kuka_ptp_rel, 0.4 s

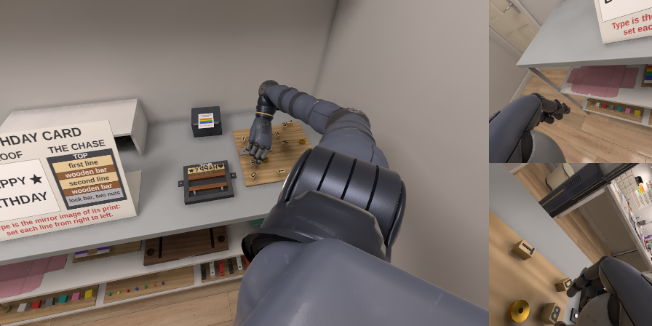R joints -1 67 1 61 102 -105 -156, 329 -574 62, 26 17 -95, -54 84 0, 21, tips 15 22 125, 15 72 125, 7 44 74, -10 40 66, -21 39 60. L joints 57 46 -70 95 38 -62 54, 611 227 99, 0 0 -100, -100 0 0, 96, tips 15 12 123, 21 -106 124, 4 -106 125, -13 -107 122, -28 -104 102. Torso joints 794. Base. Head -60 48. Camera 89 -68 654, 33 -58 -75, -87 -50 0

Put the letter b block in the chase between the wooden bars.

R: PTP_REL {A1 2.96, A2 -2.21, A3 -2.38, A4 -2.14, A5 -2.13, A6 0.84, A7 -0.72}
R: GRIP(20.7)
L: PTP_REL {A1 -0.01, A2 0.04, A3 0.00, A4 0.08, A5 -0.02, A6 -0.02, A7 0.04}
